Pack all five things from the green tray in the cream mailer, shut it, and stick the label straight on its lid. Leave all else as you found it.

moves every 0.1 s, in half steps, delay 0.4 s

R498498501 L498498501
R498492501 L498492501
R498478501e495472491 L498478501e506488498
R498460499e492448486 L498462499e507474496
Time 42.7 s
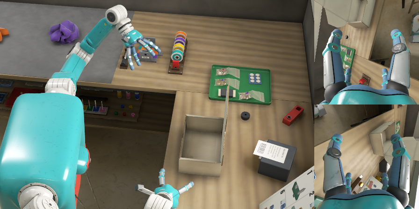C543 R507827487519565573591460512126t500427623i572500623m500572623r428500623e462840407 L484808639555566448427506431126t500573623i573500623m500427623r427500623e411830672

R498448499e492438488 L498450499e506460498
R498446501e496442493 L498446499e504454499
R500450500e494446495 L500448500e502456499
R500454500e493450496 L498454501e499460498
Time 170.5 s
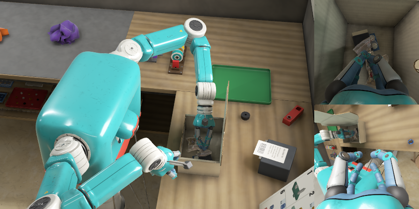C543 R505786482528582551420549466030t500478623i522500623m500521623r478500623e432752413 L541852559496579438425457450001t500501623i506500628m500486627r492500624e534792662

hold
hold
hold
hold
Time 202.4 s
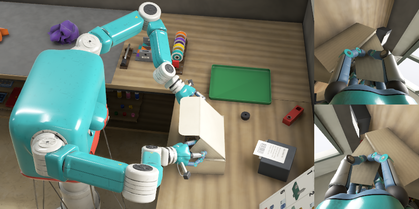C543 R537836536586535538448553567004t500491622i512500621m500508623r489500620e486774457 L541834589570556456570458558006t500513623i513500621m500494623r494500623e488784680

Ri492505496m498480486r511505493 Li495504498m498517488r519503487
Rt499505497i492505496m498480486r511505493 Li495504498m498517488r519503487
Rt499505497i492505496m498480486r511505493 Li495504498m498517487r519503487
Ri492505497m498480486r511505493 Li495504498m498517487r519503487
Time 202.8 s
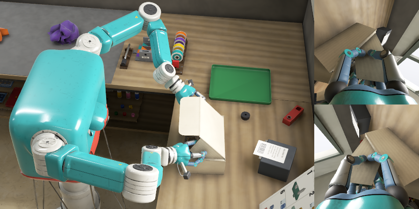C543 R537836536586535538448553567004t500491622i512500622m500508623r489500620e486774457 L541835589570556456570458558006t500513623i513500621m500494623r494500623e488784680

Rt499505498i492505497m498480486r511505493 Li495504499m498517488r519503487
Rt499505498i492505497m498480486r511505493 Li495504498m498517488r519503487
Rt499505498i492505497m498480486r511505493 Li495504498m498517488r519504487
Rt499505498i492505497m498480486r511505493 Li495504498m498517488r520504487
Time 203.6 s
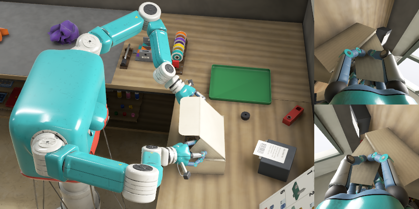C543 R537836536586535538448553567004t500491622i512500621m500508623r489500620e486774457 L541834589570556456570458558006t500513623i513500621m500494623r494500623e488784680

Rt499505498i492505497m497480486r511505493 Li496504499m498517488r520504487
Rt499505498i492505497m497479485r511505493 Lt499491496i496504499m498517488r520504487
Rt499505498i492505497m497479485r511505493 Lt499491496i496504499m498517488r520504487
Rt499504498i492505497m497479485r511505493 Lt499491496i496504499m498517488r520504487
Rt499504498i492505497m497479485r511505493 Lt499491496i496504499m498517488r520504487
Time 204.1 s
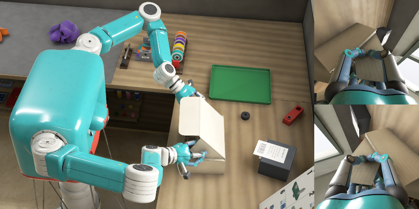C543 R537836536586535538448553567004t500491622i512500621m500508623r489500620e486774457 L541834589570557456570459558006t500513623i513500621m500494623r494500623e488784680

Rt499504498i492505497m497479485r511505493 Lt499491496i496504498m498517488r520504487
Rt499504498i492505497m497479485r511505493 Li496504498m498517488r520504486
Rt499504498i492505497m497479485r511505493 Li496504498m498517488r520505486
Rt499504498i492505497m497479485r511505493 Li495504498m498517488r520505486
Rt499504498i492505497m497479485r511505493 Li495504498m498517488r520505486
Rt499504498i492505497m497479485r511505493 Lt499490495i495504498m498517488r519505487
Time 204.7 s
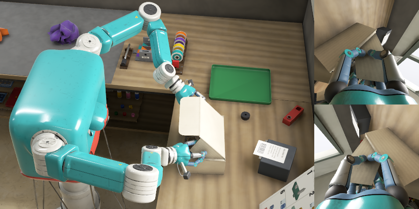C543 R537836536586535538448553567004t500491622i512500622m500508623r489500620e486774457 L541834589570557456570459558006t500513623i513500621m500494623r494500623e488784680

Rt499504498i492505497m497479485r511505493 L500506500t499490495i494504498m498517488r519505487
Rt499504498i492505497m497479485r511505493 Lt499490495i494504498m498516489r519505487
Rt499504498i492505497m497479485r511505493 Lt499490495i493504497m501513492r520504486
Rt499504498i492505497m497479485r511505493 Lt499490495i493504497m501513492r520505486
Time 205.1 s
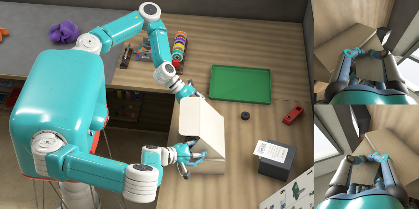C543 R537836536586535538448553567004t500490622i512500621m500508623r489500620e486774457 L541835589570557456570459558006t500513623i514500621m500494622r494500622e488784680

Rt499504498i492505497m497479485r511505493 Lt499490495i493504497r520505486
Rt499504498i492505497m497479485r511505493 Lt499489495i493503497m500515490r520504486
Rt499504498i492505497m497479485r511505493 Lt499489495i493503497r520504486
Rt499504498i492505497m497479485r511505493 Lt499489495i493503497r520504486
Rt499504498i492505497m497479485r511505493 Li493503497r520504486
Rt499504498i492505497m497479485r511505493 Li493503497r520504486
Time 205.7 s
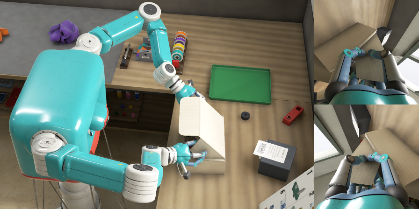C543 R537836536586535538448553567004t500490622i512500621m500508623r489500620e486774457 L541835589569557456570459558006t500513623i514500621m500494623r494500622e488784680

Rt499504498i492505497m497479485r511505493 Li493503497r520504486
Rt499504498i492505497m497479485r511505493 Li493503497r520504486
Rt499504498i492505497m497479485r511504493 Li493503497r520504486
Rt499504498i492505497m497479485r511504493 Li493503497r520504486
Rt499504498i492505497m497479485r511504493 Li493503497r520504486
Rt499504499i493503498m498482488r510502495 Li493503497r520504486
R499506498t500502499i497502499m499492496r504502498 Li493503497r520504486
R499504498t500499500i501500500m500501500r499500500 L500504500497502503500i493503497r520504486
R500502500t500498500i502500500m500502500r498500500 Li493503497r520504486
R500500500t500497500i503500500m500503500r497500500 L499502498i493503497r520504486
R500498500500500500500t500496500i505500500m500504499r496500500 L499500498497502503500t499489494i493503497r520504486
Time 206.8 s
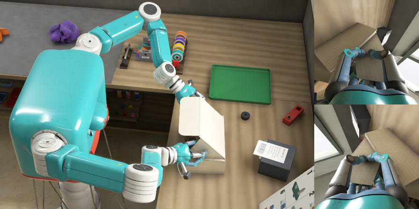C543 R537836536586535538448553567004t500490622i512500622m500508623r489500620e486774457 L541835589569557456570459558006t500513623i514500621m500494622r494500622e488784680

R501494502t500489500i511500501m500514499r488500501 Lt499489494i493503497r520504486
R499492504t500487500i508500501r485500502 Li493503497r520504486
R499492504i505500501m500510500r487500502 L498500501499502502500i493503497r520504486
R499494502t500497501r494500502 Lt499488494i492503497r520504487
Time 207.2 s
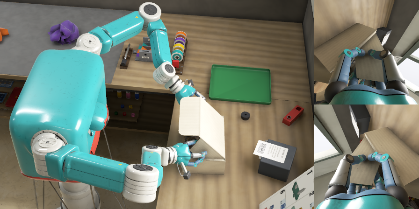C543 R537836536585536539448552567009t500488622i514500622m500510624r486500620e485774457 L541835589570557456570459558006t500513623i514500621m500494622r494500622e488784680

R498494501r500500502 Lt499489494i492503497r520504487
R498494501r504500501 Lt499489494i492503496r520504486
Rt500501500r505500500 L498502501t499490494i492503496r520504486
Ri500500501r504500500 Lt499490494i492503496r520504486
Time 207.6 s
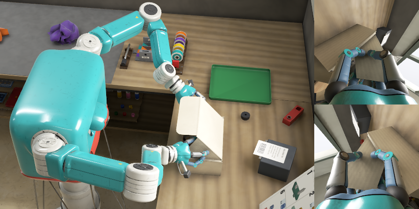C543 R537835537585535538448553567033t500476622i522500622m500522623r473500622e486774458 L541834589570557456570459558004t500512622i514500621m500494622r494500622e488784680

Li492503496r520504486
Li492503496r520504486
Rr501500500 Lt499490495i492503497r520504486
Lt499490495i492503497r520504486
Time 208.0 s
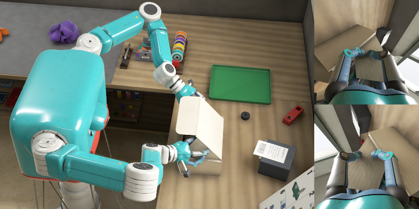C543 R537835537585535538448553567032t500477623i523500623m500522623r477500623e486773458 L541834589570557456570459558004t500511622i514500621m500494622r494500623e488784680

R500500500r501500500 Lt499490495i492503497r520504486
Lt499490495i492503497r520504486
Ri500500499 Lt499490495i492503497r520504486
Li492503496r520504486
Lt499490495i492503496r520504486
Lt499491495i492503496r520504486
Lt499491495i492503496r520504486
Rr502500499 Lt499491495i492503496r520504486
Lt499491495i492503496r520504486
Lt499491495i492503496r520503485
Rr501500500 Li492503496r520503485
R496496499 Li492503496r520503485
R485492498 Li492503497r520503486
R472488498 Lt499492496i492503497r520503486
R460492499501496498500r499500500 Li492503497r520503486
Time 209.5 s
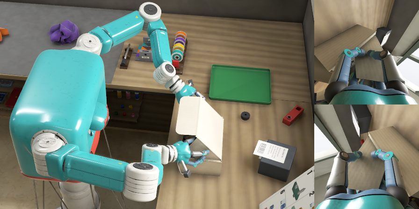C543 R537835537585536538448553567032t500477623i523500623m500522623r478500623e486773458 L541834589570557456570459558004t500511623i514500621m500494622r494500622e488784680

R452498501500492500500 Li492503496r520503485
R450500500500490500500 Lt499490494i492503496r520503485
R451496495500488500500e489496484 Lt499492495i492503496r520503485
R453494482500484500500 Lt499491495i492503496r520503486
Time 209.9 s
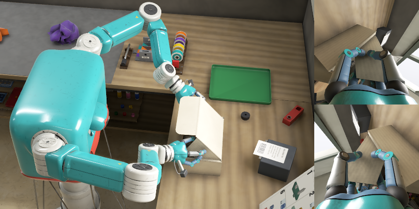C543 R532834536585535539448553567032t500477623i523500623m500522623r478500623e485773456 L541834589570557456570459558004t500511623i514500621m500494622r494500622e488784680

R459492466500480500500 Li492503496r520503486
R466494447500476500500 L498500501t499490495i492503497r520503486
R472498439500476500500 Li492503497r520503486
R479500448500480500500e439496432 Li492503496r520503485
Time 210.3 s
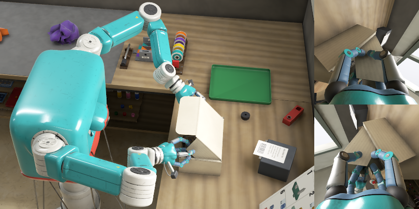C543 R521834535581535547441553562032t500477623i523500623m500523623r477500623e482772451 L541835589570557456570459558004t500511622i514500621m500494622r494500622e488785680

R484500465500486500500e459492458 Li492503496r520503486
R493498483e480496481 Li492503496r520503486
R498498494500498500500 Li492503496r521503486
R500498500 Li492503496r521503486
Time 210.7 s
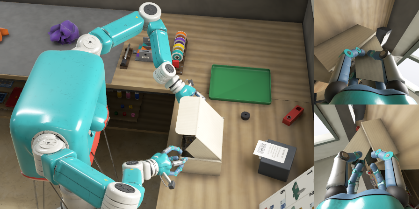C543 R515833524572535559432552552032t500477623i523500623m500523623r477500623e469771435 L541834588570557456570459558004t500511622i514500621m500494622r494500622e488784680

Li492503496r521503485
Li492503496r521503485
Li492503496r521503485
Li492503496r521503485
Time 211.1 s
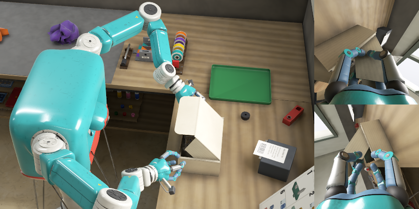C543 R514833522570535562431552549032t500477623i523500623m500523623r477500623e466770432 L541834588570557456570459558004t500511622i514500621m500494622r494500623e488784680

Li492503496r521503485
Li492503496r521503485
Li491503496r521503485
Lt500491495i491503496r521503485
Re490522486 Li491503496r521503485
Re481544476 Li491503496r521503485
Re477546471 Li491503496r521503485
Re479546477 Li491503496r521503485
Re479546479 Li491503496r521503485e499502502
Re478550481 Li491503496r521503485
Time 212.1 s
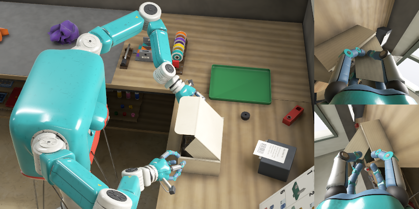C543 R514833522570535562431552549032t500477623i523500623m500523623r477500623e464775430 L541835589570557456570459558004t500511622i514500621m500494622r494500623e488784680

R500496500e479546483 Li491503496r521502485
R499488498e483530490 Li491503496r521502485
R499468498498502501500e493492498 Li491503496r521502485
R504444505495506504500e510454507 Li491503496r521502485
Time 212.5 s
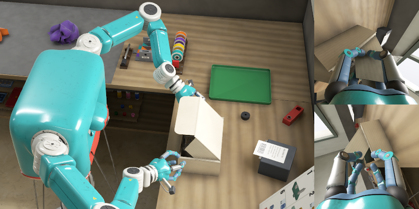C543 R514833522570535562431552549032t500477623i523500623m500523623r477500623e460784425 L541835588570557456570459558004t500511622i514500621m500494622r494500623e488784680

R512418519493512506500e530420525 Li491504496r521502485
R516406535492516509500e544406546 Li491504496r521502485
R518410555491518511500e559410568 Li491504496r521502485
R518422570489520513500 Li491504496r521502485
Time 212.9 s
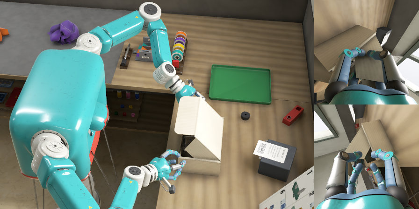C543 R514829522571536560431553550032t500477623i523500623m500523623r477500623e459783424 L541834588570557456570459558004t500511622i514500621m500494622r494500623e488784680

R520432584489522512500 Li491504496r521502485
R518448593487526512500 Lt500492496i491504496r521502485
R517462601487528512500 Li491504496r521502485
R516476606489530513500 Li491504496r521502485
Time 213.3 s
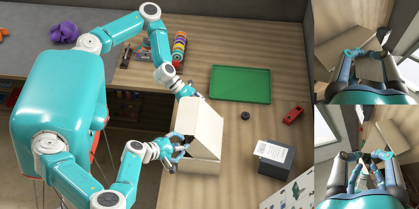C543 R518813528574543551433551554032t500477623i523500623m500523623r477500623e466769433 L541835589570557456570459558004t500511622i514500621m500494622r494500623e488784680

R515490608489530513500 Li491504496r521502485
R512504607487530512500e519480661 Li491504496r521502485
R508516602487530512500e508498658 Li491504496r521502485
R507524590489530512500e499514640 Li491504496r521502485
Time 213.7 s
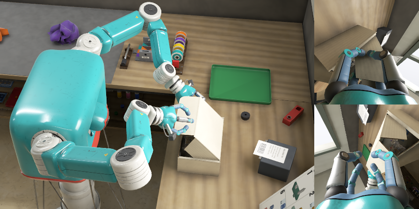C543 R523802550578555530440551562032t500477623i523500623m500523623r477500623e483752468 L541835589569557456570459558004t500511622i514500621m500494622r494500623e488784680

R504528565492522509500 Li491504496r521502485
R503522539497514505500 Li491504496r521502485
R501510516 Li491504496r521502485
R501502502500502500500 Li491504496r521502485
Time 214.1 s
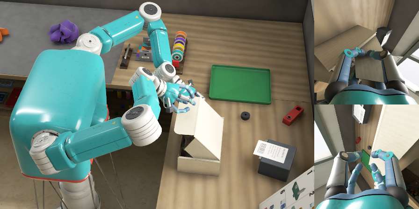C543 R526804571576564506450552569032t500477623i523500623m500523623r477500623e486751501 L541835589570557456570459558004t500511622i514500621m500494622r494500623e488784680

Li491504496r521502485
Li491504496r521502485
R498496501 Li491504496r521502485
Li491504496r521502485
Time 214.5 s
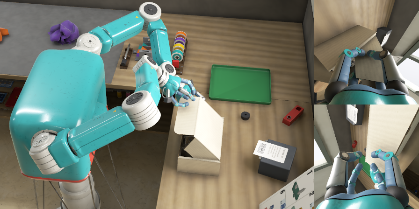C543 R526808578574567498455552573032t500477623i523500623m500523623r477500623e485754509 L541835589569557456570459558004t500511622i514500621m500494622r494500623e488784680

Li491504496r521502485
Li491504496r521502485
Li491504496r521502485
Li491504496r521502485
Li491504496r521502485
Li491504496r521502485
Li491504496r521502485
Li491504496r521502485
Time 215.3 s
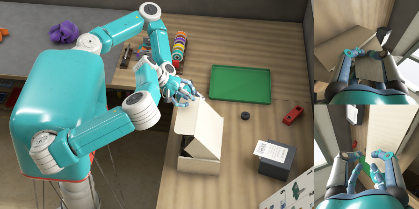C543 R526808578574567497455553572032t500477623i523500623m500523623r477500623e485754509 L541835589569557456570459558004t500511622i514500621m500494622r494500623e488784680

Li491504496r521502485
Li491504496r521502485
Li491504496r521502485
Li491504496r521502485
Li491504496r521502485
Li491504496r521502485
Li491504495r521502485
Li491504495r521502485
Li491504495r521502485
Li491504496r521502485
Li491504496r521502485
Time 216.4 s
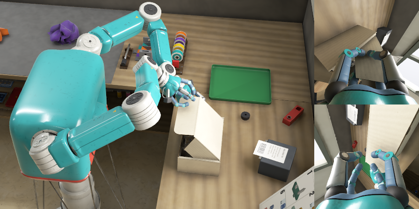C543 R526808578574567497455553572032t500477623i523500623m500523623r477500623e485754509 L541835589569557456570459558004t500511622i514500621m500494622r494500623e488784680

Li491504496r521502485
Li491504496r521501485
Li491504496r521501485
Li491504496r521501485
Li491504496r521501485
Li491504496r521501485
Li491504496r521501485
Li491504495r521501485
Li491504495r521501485
Li491504496r521501485
Li491504496r521501485
Li491504496r521501485
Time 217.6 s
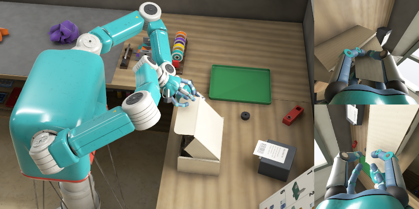C543 R526808578574567497455553572032t500477623i523500623m500523623r477500623e485754509 L541835589569557456570459558004t500511622i514500621m500494622r494500623e488784680

Li491504496r521501485
Li491504496r521501485
Lt500493496i491504496r521501485
Li491504496r521501485
Li491504496r521501485
Li491504496r521501485
Li491504496r521501485
Li491504495r521501485
Li491504495r521501485
Li491504495r521501485
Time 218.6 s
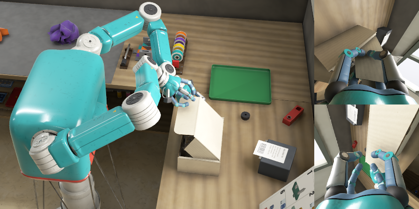C543 R526808578574567497455553572032t500477623i523500623m500523623r477500623e485754509 L541835589569557456570459558004t500511622i514500621m500494622r494500623e488784680

Li491504496r521501485
Li491504496r521501485
Li491504496r521501485
Li491504496r521501485
Li491504495r521501485
R498498501t500494500i506500500m500506500r494500500 Lt500495498i494503497m500510494r514501491
R496502501t500485500i515500500m500515500r485500500 L498498499500500500500t500499499i499501499m500503498r504500498
R494504500t500485500i515500501m500516500r485500500 Lt500501500i501500500m500499500r499500500
R494502500m500512500 L498496501t500502500i503500500m500498500r498500500
R496498499i506500500r494500500 L499496502t500503500i504500501m500497500r497500500
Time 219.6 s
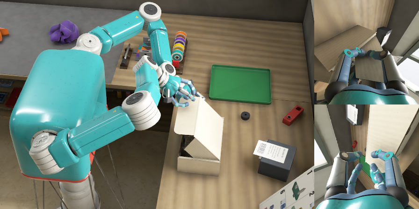C543 R526808578574567497455553572033t500476623i523500623m500523623r477500623e485754509 L541835589569557456570459558004t500511622i514500621m500494622r494500623e488784680

L501496504t500505500i506500501m500493500r493500500
R500496500i503500500 L502496506t500511500i510500501m500487500r484500499
R502494499i503500500 L500496508t500508500i507500501r482500499
R502494499 L500496508i503500501m500491500r483500499
